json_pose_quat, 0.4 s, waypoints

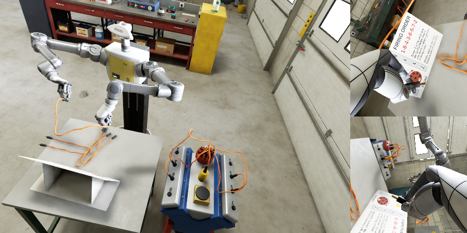R 576 -134 342, 63 43 -65, -32 90 29, 0, tips 17 40 133, 18 60 135, 7 48 68, -11 47 60. L 657 216 343, -7 22 -97, -88 44 16, 0, tips 17 -41 133, 18 -62 135, 7 -48 67, -11 -47 60. Base. Camera 1345 736 1200, -73 -16 -66, -33 93 14
{"right": {"position": [0.576, -0.134, 0.342], "rotation": [0.367, -0.094, 0.904, 0.200], "gripper": 0.000, "thumb": [0.017, 0.040, 0.133], "index": [0.018, 0.060, 0.135], "middle": [0.007, 0.048, 0.068], "ring": [-0.011, 0.047, 0.060]}, "left": {"position": [0.657, 0.216, 0.343], "rotation": [0.025, -0.519, 0.847, 0.113], "gripper": 0.000, "thumb": [0.017, -0.041, 0.133], "index": [0.018, -0.062, 0.135], "middle": [0.007, -0.048, 0.067], "ring": [-0.011, -0.047, 0.060]}, "base": [0.000, 0.000, 0.000]}

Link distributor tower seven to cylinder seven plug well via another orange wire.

{"right": {"position": [0.574, -0.129, 0.344], "rotation": [0.368, -0.095, 0.904, 0.198], "thumb": [0.022, 0.072, 0.117], "index": [0.024, 0.028, 0.117], "ring": [-0.011, 0.046, 0.060]}, "left": {"position": [0.656, 0.221, 0.343], "rotation": [0.025, -0.519, 0.847, 0.110], "thumb": [0.021, -0.073, 0.118], "index": [0.024, -0.027, 0.117], "middle": [0.007, -0.049, 0.067]}, "base": [-0.012, 0.069, 0.026]}
